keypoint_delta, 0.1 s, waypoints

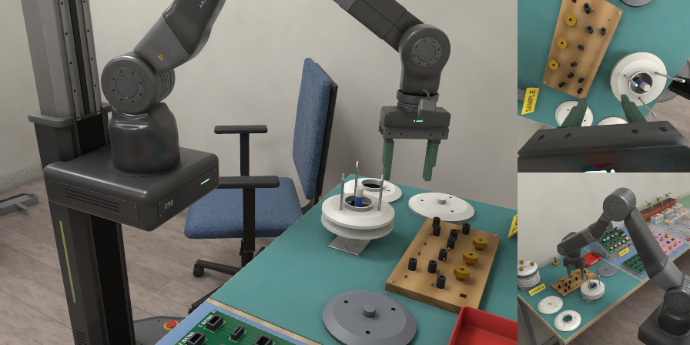R 273 348 822, 0 100 0, -100 0 3, 63. Base. Camera 480, 0 39 92, 100 0 0

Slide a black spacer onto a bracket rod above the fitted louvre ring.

R567557508498500501507501500 B500500500
